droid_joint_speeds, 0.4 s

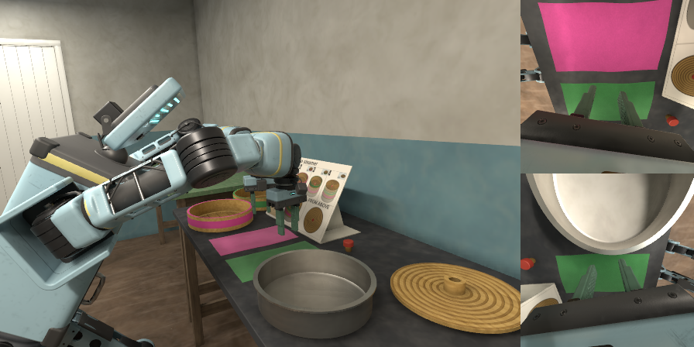R joints 150 22 -118 78 -62 81 116, 594 -151 944, -1 -1 -100, -93 -36 1, 40. L joints 152 11 -121 77 -56 76 138, 574 66 941, 0 1 -100, 100 -9 0, 40. Torso joints 326. Base. Camera 316 -956 1267, 24 95 -18, 96 -26 -6

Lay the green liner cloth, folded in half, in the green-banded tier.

[-0.10, -0.26, -0.01, -0.15, 0.04, -0.10, 0.53, 0.64, -0.12, -0.32, -0.02, -0.31, 0.08, -0.02, 0.47, 0.64, 0.000, 0.000, 0.000, 0.000]
